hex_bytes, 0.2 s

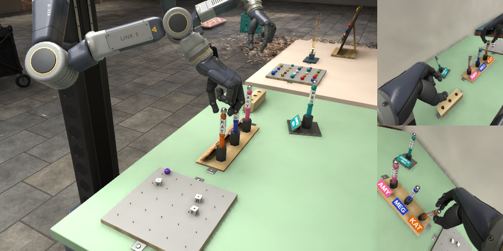R 89 340 738, -1 100 0, 98 0 -22, 22, tips 15 28 125, 24 65 126, 6 65 126, -10 40 63, -21 39 57. L 241 282 1130, -21 91 -36, -63 15 76, 18, tips 15 -23 124, 15 -71 126, 6 -43 74, -10 -40 66, -21 -39 59. Base. Camera 487, 0 47 88, 100 0 0

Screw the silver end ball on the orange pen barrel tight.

7FD7FA802800800387C638008008008008008008008008008017FD81080380580D8037FD801800800800CFB800800800800800800800800800800800800800800800800800800
